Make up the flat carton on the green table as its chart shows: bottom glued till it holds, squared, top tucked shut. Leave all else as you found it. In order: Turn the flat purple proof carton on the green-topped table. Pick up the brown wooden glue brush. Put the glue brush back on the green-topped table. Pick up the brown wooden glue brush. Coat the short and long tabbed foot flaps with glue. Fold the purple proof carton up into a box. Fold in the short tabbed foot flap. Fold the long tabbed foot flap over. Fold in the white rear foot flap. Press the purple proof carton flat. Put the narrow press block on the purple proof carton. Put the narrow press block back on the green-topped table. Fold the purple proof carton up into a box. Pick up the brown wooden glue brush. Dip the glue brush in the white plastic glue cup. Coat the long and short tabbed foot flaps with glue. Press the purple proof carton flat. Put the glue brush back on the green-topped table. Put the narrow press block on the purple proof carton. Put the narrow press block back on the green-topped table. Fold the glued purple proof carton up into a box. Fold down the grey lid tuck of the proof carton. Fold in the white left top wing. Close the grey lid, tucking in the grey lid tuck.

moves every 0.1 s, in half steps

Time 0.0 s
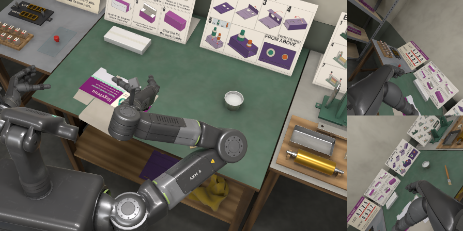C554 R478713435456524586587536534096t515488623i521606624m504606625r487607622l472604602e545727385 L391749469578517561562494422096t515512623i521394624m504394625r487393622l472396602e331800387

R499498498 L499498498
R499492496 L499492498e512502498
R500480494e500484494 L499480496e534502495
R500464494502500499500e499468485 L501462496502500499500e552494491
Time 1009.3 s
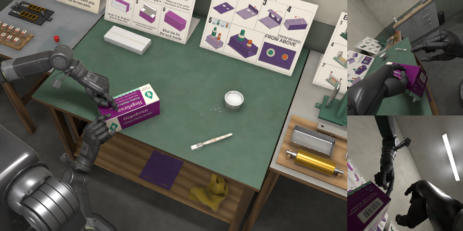C554 R454768430572505569485404522039t515510624i515584625m506544574r490540566l479539560e447778318 L443773458508599489403510523000t533422594i529391621m505460564r490462558l478463555e341743462

R515480439498498504500t500498500i500502500e521486437 L503490500
R536474438495494514500t500493500i500507500e530480426 L503480500
R563468438491490522500t500488500i500512500 L502468499
R584464442490486527500t500484500i500513500 L502462499i500498500
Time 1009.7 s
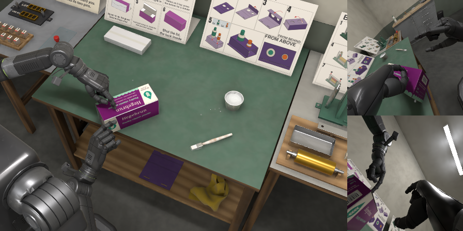C554 R462763419568515572494404526054t515500624i515594626m506544574r490540566l479539560e452775304 L443769458506599490403508523000t533422594i529397624m505460564r490462558l478463555e343741463

R595464447488484531500t500484499i500514498 L502466499i500494498
R600462450488482534500e576442418 L503478500i500494498
R599462452488482534500e586430424
R599460452488482534500 Li500498499
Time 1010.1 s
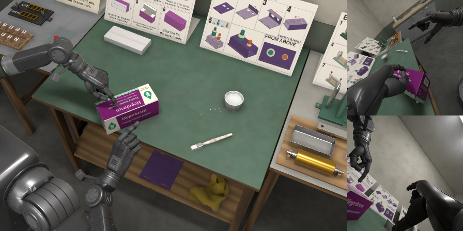C554 R480757410553534577511407534072t515488623i515605624m506544574r490540566l479539560e466764288 L443765458506599490403508523000t533422594i529391622m505460564r490462558l478463555e343740465

R597462453488482534500i500501500 L493502500499496498500
R597462453488482534500 L473504497494484489500
R594464455487484532500 L458506497491476482500
R582466459489486528500 L454506495490474480500
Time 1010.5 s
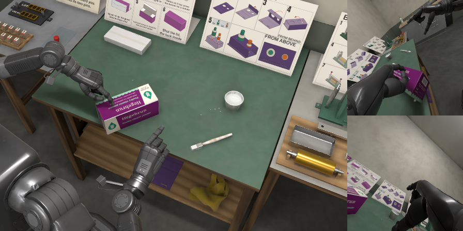C554 R497751401534551579526414544072t515488623i515606624m506544574r490540566l479539560e486741276 L438766457514598488402516513000t533422594i529390621m505460564r490462558l478463555e336741462

R571472465489488526500 L459504495492476483500
R558480474493492520500 L464504495492478483500
R536488488496496511500 L459506495491474482500
L457508492489470478500
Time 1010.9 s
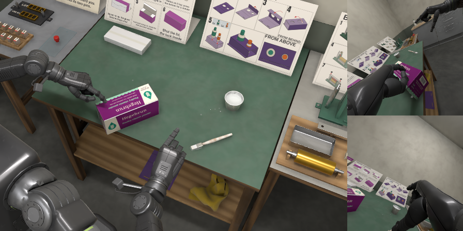C554 R506747396523557579533419549072t515488623i515606624m506544574r490540566l479539560e497717272 L431767456528595486404528495000t533422594i529390621m505460564r490462558l478463555e321742457

L456512485490468477500
L462516479492466479500
L467524469496466481500
L477528462497466482500
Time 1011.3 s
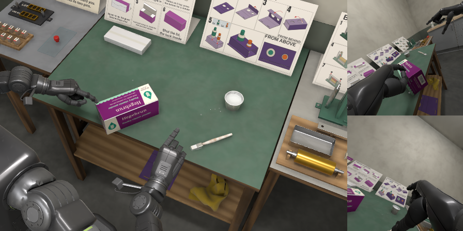C554 R506747396524557578533419549072t515488623i515606624m506544574r490540566l479539560e497717272 L425770451544589490412540473000t533422594i529390621m505460564r490462558l478463555e307744446

L483536453500464483500
L485538454501462484500
L488542454502462486500
L493546460502464486500
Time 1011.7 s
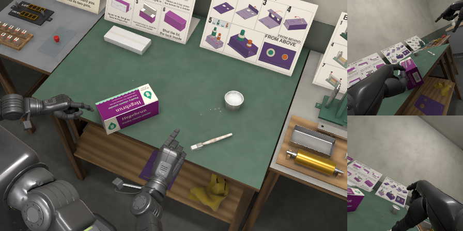C554 R506747396524557578533419549072t515488623i515606624m506544574r490540566l479539560e497717272 L423777443554584502426549453000t533422594i529390621m505460564r490462558l478463555e302758421

L500554470503472490500
R501500502 L507562482501480494500
L515562496
L518556504
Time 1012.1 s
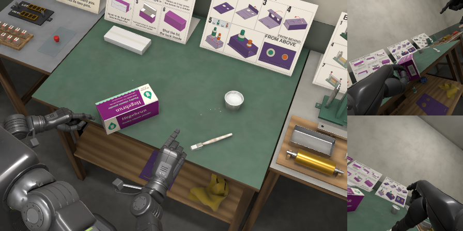C554 R506747396524557578533419549072t515488623i515606624m506544574r490540566l479539560e497717272 L424788440557582509434552446000t533422594i529390621m505460564r490462558l478463555e306766399

L520540510
L520524510
L521510512
L522504513
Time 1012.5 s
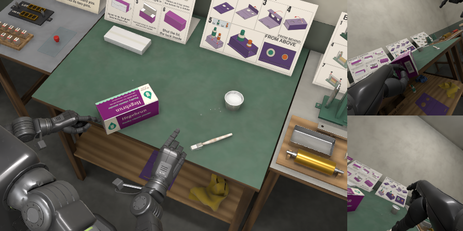C554 R506747396524557578533419549072t515488623i515606624m506544574r490540566l479539560e497717272 L428792441557582509434552446000t533422594i529390621m505460564r490462558l478463555e310769399

L526500515
L529500519
L529500519
L529498519
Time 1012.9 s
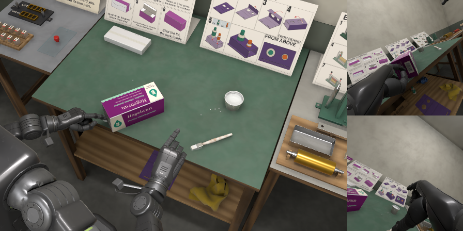C554 R506747396524557578533419549072t515488623i515606624m506544574r490540566l479539560e497717272 L434792444557582509434552446000t533422594i529390621m505460564r490462558l478463555e316771402

L530500517
L532498519e529510523
L532500519e528508524
L529498519
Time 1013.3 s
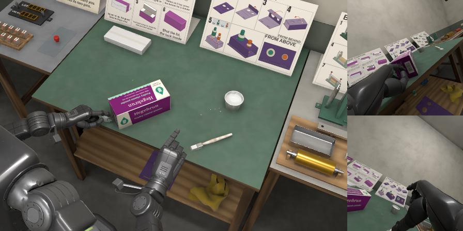C554 R506747396524557578533419549072t515488623i515606624m506544574r490540566l479539560e497717272 L440792447557582509434552446000t533422594i529390621m505460564r490462558l478463555e321773406

L530500517
L530500517
L530500517
L525498517
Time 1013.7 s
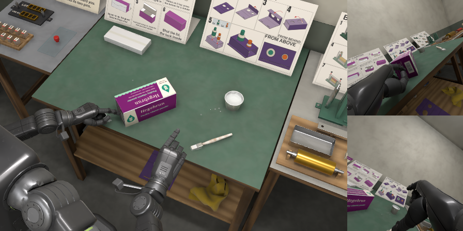C554 R506747396524557578533419549072t515488623i515606624m506544574r490540566l479539560e496717272 L446792450557582509434552446000t533422594i529390621m505460564r490462558l478463555e327775409

L516498511
L505500506
hold
hold
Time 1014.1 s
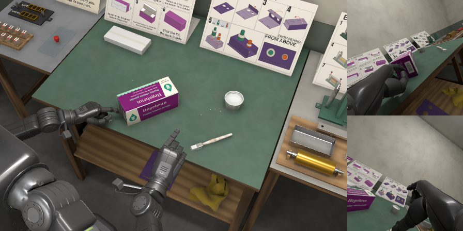C554 R506747396524557578533419549072t515488623i515606624m506544574r490540566l479539560e496717272 L447792451557582509434552446000t533422594i529390621m505460564r490462558l478463555e329775410

hold
hold
R498498507
hold
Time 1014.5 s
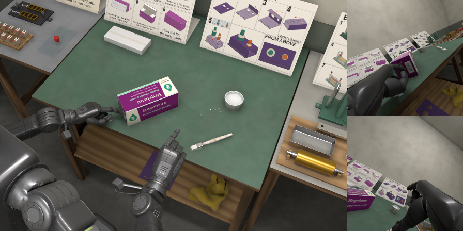C554 R506747396524557578533419549072t515488623i515606624m506544574r490540566l479539560e497717272 L447792451557582509434552446000t533422594i529390621m505460564r490462558l478463555e329775410

hold
hold
L480490493
L458478484
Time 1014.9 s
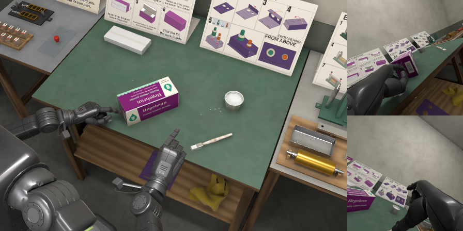C554 R506747396524557578533419549072t515488623i515606624m506544574r490540566l479539560e497717273 L445791450557582509434552446000t533422594i529390621m505460564r490462558l478463555e328775410

L437460492505498496500
L427446509508494494500
L422436533513490490500
R500500503 L422430546513488488500
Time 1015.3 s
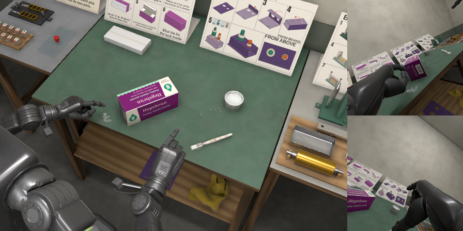C554 R506747396524557579533419549072t515488623i515606624m506544574r490540566l479539560e497717273 L431781452560578516439558446000t533422594i529390621m505460564r490462558l478463555e316771407

L422426556515488486500
L422424556516488485500
L423424557518488487500
L422426556518488487500
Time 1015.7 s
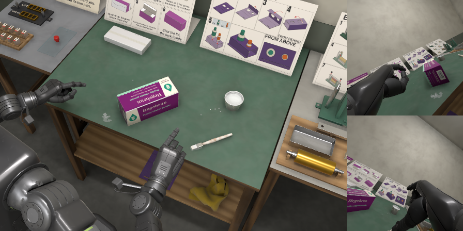C554 R506747396524557578533419549072t515488623i515606624m506544574r490540566l479539560e497718273 L416766463565570529448569449000t533422594i529390621m505460564r490462558l478463555e304764406

L423426554518488487500
L422428556515488486500
L423426557516486488500
L428430554516488488500
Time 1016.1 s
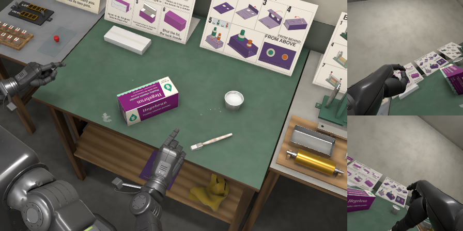C554 R506747396524557578533419549072t515488623i515606624m506544574r490540566l479539560e497718273 L402752474568561541459578453000t533422594i529390621m505460564r490462558l478463555e294756404

L452452536511492492500
L479480518
L499498506502498499500
hold
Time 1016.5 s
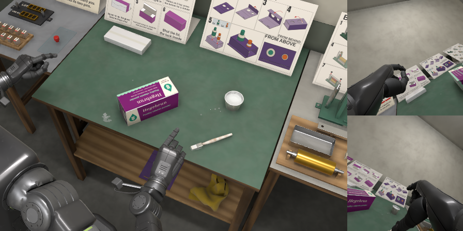C554 R506747396524557578533419549072t515488623i515606624m506544574r490540566l479539560e497718273 L397747477568557545462581455000t533422594i529390621m505460564r490462558l478463555e291753404

L501500502
Lt500501502i499500500
Lt498515515i497501501m500501512r500502504
Lt493544530i495503502m500490540r500502528l502504513
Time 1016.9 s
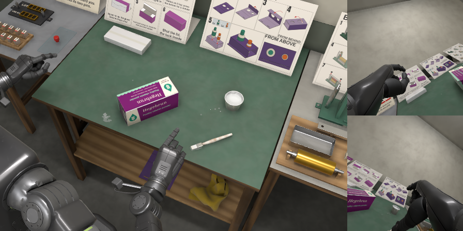C554 R506747396524557578533419549072t515488623i515606624m506544574r490540566l479539560e497718273 L397747477568557545462581455000t532430604i527391622m505461572r490464561l478463555e291754403

Lt489567528i494502502m499459556r498480555l500494539
Lt486572513i495505503m499436545r498443557l496461552
Lt488548500m499446520r498437533l492430531
Lt493525496i499502501l495440506
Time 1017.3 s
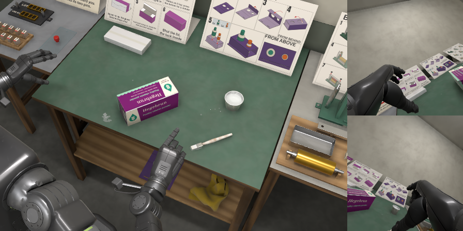C554 R506747396524557578533419549072t515488623i515606624m506544574r490540566l479539560e497718273 L397747477568557545462581455093t517506625i521395625m504400626r488409624l473413609e291754403

Lt497510497m500490499l497471494
Lr500489498l500492496
Rm500500501
Ri502500500m499501512r500499505l500499501 Lr500494499
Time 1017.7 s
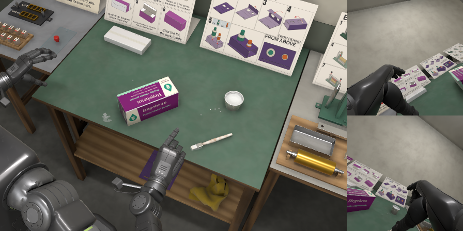C554 R506747396524557578533419549072t515488623i515606624m506544575r490540566l479539560e497718273 L397747477568557545462581455096t516512623i521395624m504394625r488395622l472396602e291754403

Ri504500500m498511533r499501525l501497513
Ri505501500m498541546r498527550l499509537
Ri504503499m499554537r498560548l495541546
Rm500544516r499558527l491561529
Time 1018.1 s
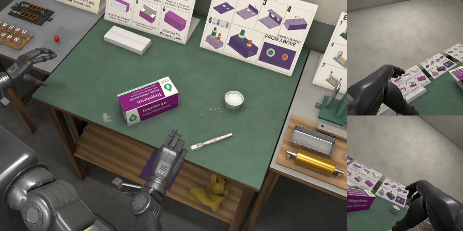C554 R506747396524557578533419549093t515488623i520603625m504588625r488580623l476562607e497718273 L397747477568557545462581455096t515512623i521395624m504394625r488394621l472396602e291754403

Ri501503499m500523501r499540504l492553505
Rm500512499r500517498l499524495
Rl501510495
Rl501505497
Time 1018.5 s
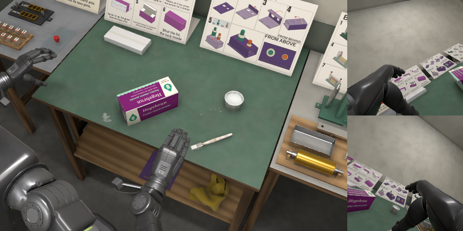C554 R506747396524557578533419549096t515487623i521604625m504606625r488607622l472602604e497718273 L397747477568557545462581455096t515512623i521395624m504394625r488394621l472396602e291754403

hold
hold
hold
hold
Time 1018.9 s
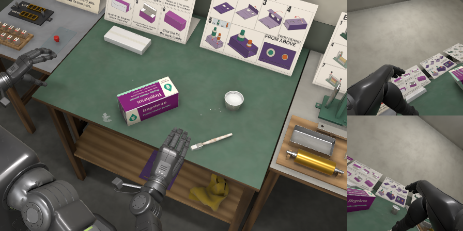C554 R506747396524557578533419549096t515487623i521604625m504606625r488607622l472604602e497718273 L397747477568557545462581455096t515512623i521395624m504394625r488394621l472396602e291754403

hold
hold
hold
hold
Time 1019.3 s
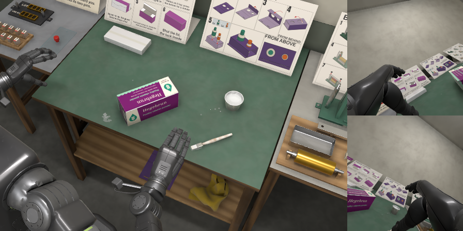C554 R506747396524557578533419549096t515487623i521604625m504606625r488607622l472605602e497718273 L397747477568557545462581455096t515512623i521395624m504394625r488394621l472396602e291754403

hold
hold
hold
hold
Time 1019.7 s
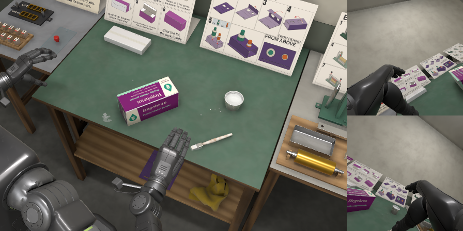C554 R506747396524557578533419549096t515487623i521604625m504606625r488607622l472605602e497718273 L397747477568557545462581455096t515512623i521395624m504394625r488394621l472396602e291754403

hold
hold
hold
hold
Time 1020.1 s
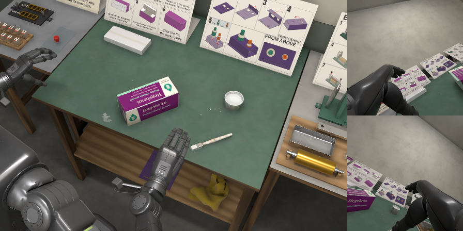C554 R506747396524557578533419549096t515487623i521604625m504606625r488607622l472605602e497718273 L397747477568557545462581455096t515512623i521395624m504394625r488394621l472396602e291754403

hold
hold
hold
hold
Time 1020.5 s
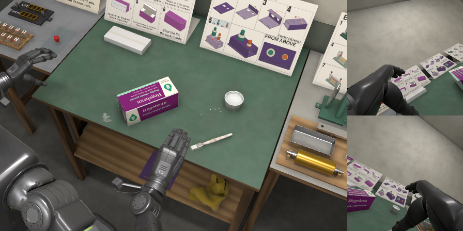C554 R506747396524557578533419549096t515487623i521604625m504606625r488607622l472605602e497718273 L397747477568557545462581455096t515512623i521395624m504394625r488394621l472396602e291754403

hold
hold
hold
hold
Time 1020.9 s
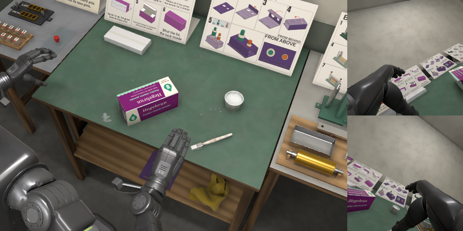C554 R506747396524557578533419549096t515487623i521604625m504606625r488607622l472605602e497718273 L397747477568557545462581455096t515512623i521395624m504394625r488394621l472396602e291754403

hold
hold
hold
hold
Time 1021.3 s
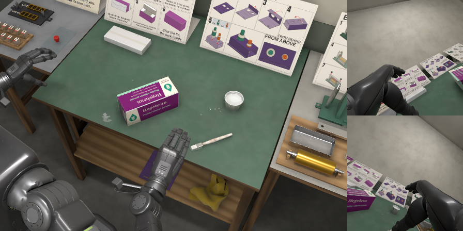C554 R506747396524557578533419549096t515487623i521604625m504606625r488607622l472605602e497718273 L397747477568557545462581455096t515512623i521395624m504394625r488394621l472396602e291754403

done
